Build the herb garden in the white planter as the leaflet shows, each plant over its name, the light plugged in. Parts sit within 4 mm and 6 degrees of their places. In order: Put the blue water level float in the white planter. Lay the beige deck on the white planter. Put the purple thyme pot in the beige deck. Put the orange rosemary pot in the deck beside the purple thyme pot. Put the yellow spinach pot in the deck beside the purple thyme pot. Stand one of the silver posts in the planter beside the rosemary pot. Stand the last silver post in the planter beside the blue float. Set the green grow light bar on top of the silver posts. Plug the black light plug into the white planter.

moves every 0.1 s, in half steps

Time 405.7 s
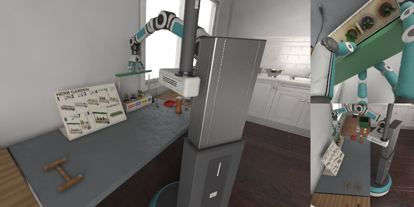C520 R458555600500600501422500562043t500471646i592468643m517524646r483524646l408468643e518462522

R504506499m497478491r504476489
R504508499
R504506499500500502500
R506506499
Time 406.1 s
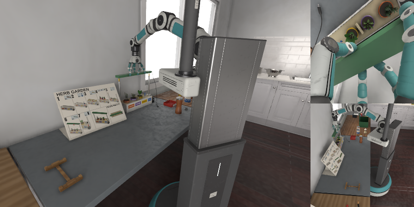C520 R459557601499600501422499562043t500471646i592468643m517524646r483524646l408468643e518462522

R506506499
R504508499
R502508498
R502506498
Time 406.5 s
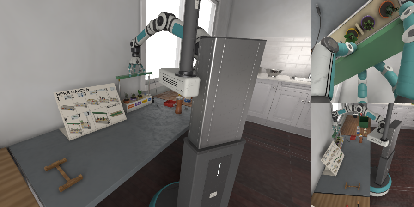C520 R459560601499600501422499562043t500471646i592468643m517524646r483524646l408468643e517463523

R504506497
R504506497
R504506499
R504508499m498478491r503476489
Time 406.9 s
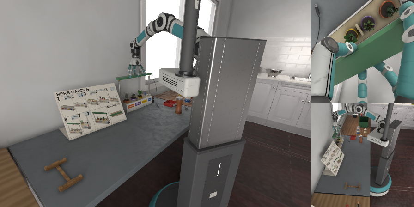C520 R459562601499600501422499562043t500471646i592468643m517524646r483524646l408468643e517464523

R504508497
R502506498
R502506498
R504508497
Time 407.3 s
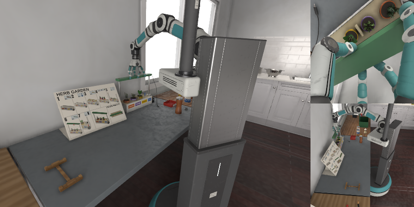C520 R459564601499600501422499562043t500471646i592468643m517524646r483524646l408468643e517465523

R504506497
R504502499
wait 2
Rt500524487i498502501m497479491r504477489
Rt500512495i499501501m497491497r501488496l502501501
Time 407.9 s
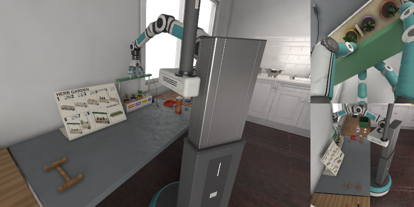C520 R459565601499600501422499562043t500471646i592468643m517524646r483524646l408468643e517466524

R504498497t500499500i500501500m500500501r500500501l500500501
Ri500501500m501500500r499500500l500501500
R504494497m501500500r499500500l500501500
R504482497t500500499m501500499r499500499l499500499
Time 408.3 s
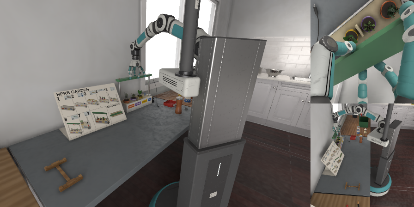C520 R459565601499600501422499562047t500469646i592468643m517526647r482526647l407468643e517465524

R502466498t500499499m502500499r499500499l500501500
R504450497t500495500i502500499m504503499r496504499l498500499
R507444495500498500500t500491501i510498495m506507500r494507500l490498494
R516454484500486500500t500489501i516496490m507509501r493509501l487497492
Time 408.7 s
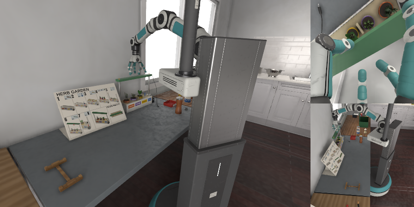C520 R459556600499600501421499562057t500464646i595468642m521529646r479530646l404467641e518461522

R524470470500472500500t500488500i514496491m507510500r493509500l487497491
R534482455500458500500t500490500i510497493m507509500r494509500l490497492
R542490443500448500500i507498495r496506500l493498494
R545494437500444500500
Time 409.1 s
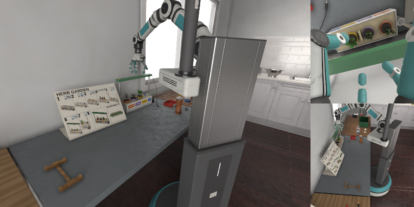C520 R467551590499600501405499530083t500450646i611463631m529540646r471540647l389464631e523448516

R547496436498442500500i502500498
R547498436498442500500
R546498441500442500500i503499497l499500499
R541496448500446500500
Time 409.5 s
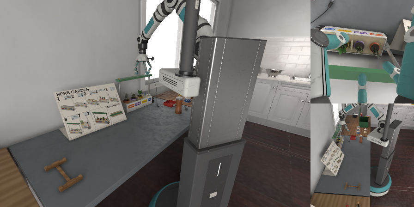C520 R476551576498600500401498487084t500450647i611464631m530541646r471541647l388463630e529436507

R534496457500454500500
R524498470500466498500
R514500482500478498500
R509500491498488500500
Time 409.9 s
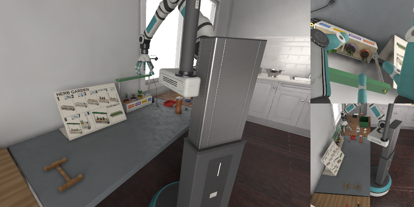C520 R480551570499600500407499464084t500450647i612464630m530541646r471541647l388463629e532432503

hold
R504496499500500500500
hold
Rt500512500i505499495m494492501r506491500l500500499
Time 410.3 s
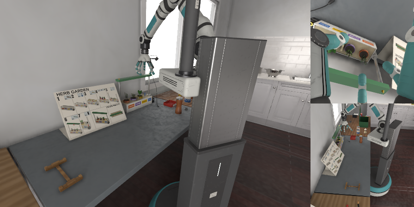C520 R480551570499600499407499463084t500450647i612464630m530541646r471541647l388463629e532431503

Rt500508504i498501502l509503507
Rt500512502i487504510m494492500l513504510
Rt500519497l513504510
Rt500527490i487504510l514505509
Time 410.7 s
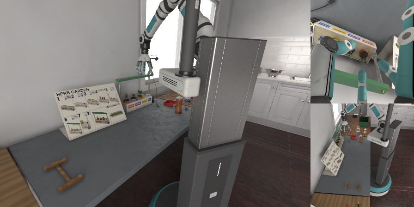C520 R480551570499600499407499464060t500466648i601467639m524532647r476532647l399467638e532431503

Rt500525489i486505508r501499500l514505508
Rt500521489i486505508l514505507
Rt500517490i485505507l515505506
Rt500516490i485505506l515505505
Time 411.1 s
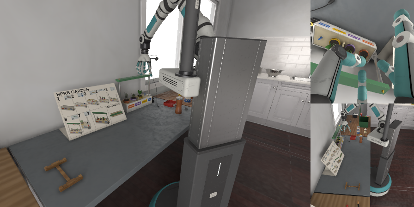C520 R480551570499600499407499464037t500499633i582473650m523532647r477531647l418474648e532431503

Rt500515490i485505505l515505505
Rt500514490i484505504l515505504
Rt500513489i484505503l516505503
Rt500512488i484505502l516505502
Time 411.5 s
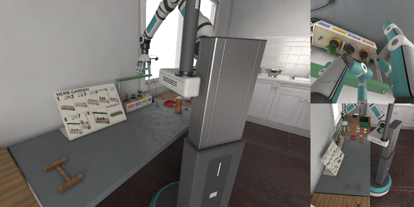C520 R480551570499600499407499464048t500518620i563480655m523532647r477531647l437480652e532431503

Rt500512482i484505501l516505501
Rt500509484i484505500l516505500 B501494500
Rt500505490i484505500l515505499 B504484500
Rt500501494i486505499l515505498 B506473500
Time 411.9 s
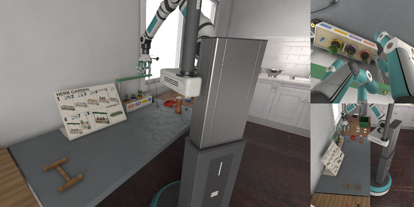C520 R483551572499600500407499463054t500528602i544486655m523532647r477531647l456486652e535431505

Ri489503498l515505497 B508462500
Rt500500498i493502498l515505497 B510453500
R504498497i494502498l514504496 B513447500
Ri495502498 B514442499
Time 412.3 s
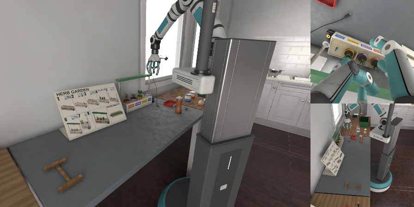C520 R503551585499600499407498464054t500528599i534489653m523532647r477531647l473491648e552431516

Rt500500501i495502498 B514438499
Ri495501498 B514437500
Ri496501498 B514438500
Ri496501497 B513441500
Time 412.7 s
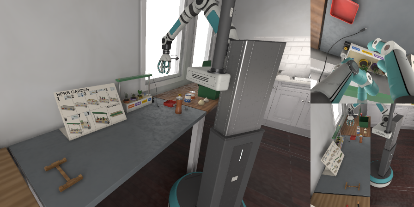C520 R527551601499600499407498464055t500528600i528491650m523532647r477531647l476492647e575431531

Ri496501497 B512446500
Ri496501497 B511453500
B509461500
B506470500
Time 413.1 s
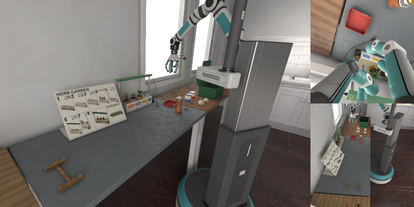C520 R544551612498600499407498464054t500528600i524492647m523532647r477531647l476492647e593431543

B504481500
B502492500
hold
hold
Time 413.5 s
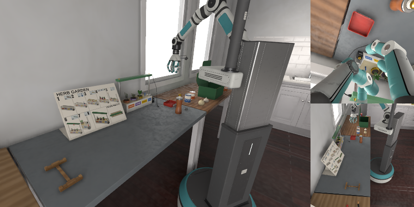C520 R546551613499600499407498464054t500528600i523492647m523532647r477531647l476492647e598431546

hold
hold
hold
R495510495500490500500
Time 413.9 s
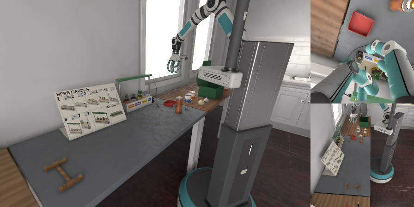C520 R546552613499600499407499463054t500528600i523492647m523532647r477531647l476492647e598431546

R480526489500478500500
R465544485500466500500
R457556484500454502500
R452570479498446502500
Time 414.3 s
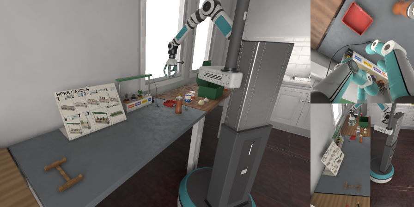C520 R539561611499600499419498441054t500528600i523492647m523532647r477531647l476492647e592437549

R448578477500442502500
R448584477500442502500
R450586479500442502500
R453588481500442502500
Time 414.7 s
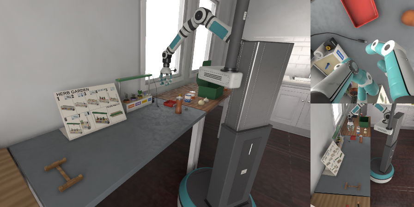C520 R527579606499600497452498412054t500528601i523492647m523532647r477531647l476492647e581449553

R455590480500442502500
R461592483498442502500
R465594485498444502500
R472596488500444502500
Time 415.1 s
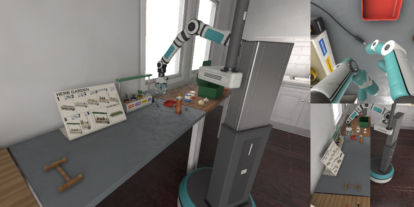C520 R516603603500600496500496400054t500528600i523492647m523532647r477531647l476492647e571466556

R478598489500446502500
R485592492500462502500
R491580493500480502500
R497558496502492502500
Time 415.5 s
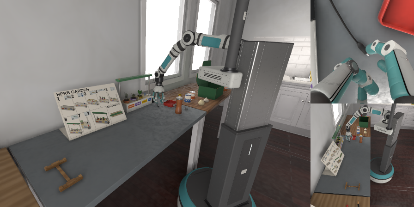C520 R513623601501600496525496403054t500528600i523492647m523532647r477531647l476492647e565484558

R500538498
R502518498
hold
hold
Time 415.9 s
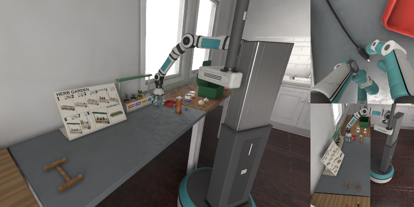C520 R513627601501600497525497403054t500528600i523492647m523532647r477531647l476492647e565488558

hold
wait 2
R500496500
hold
R502498498
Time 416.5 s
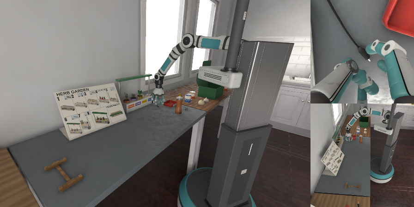C520 R512627601501600497525497403054t500528600i523492647m523532647r477531647l476492647e565488558

hold
hold
R504506497
R504514497498502500500
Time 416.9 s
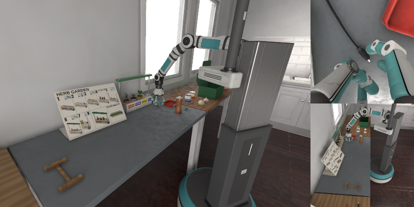C520 R513628601501600497524496403054t500528600i523492647m523532647r477531647l476492647e564489558

R504516497
R504514499
R502512500
R502512500
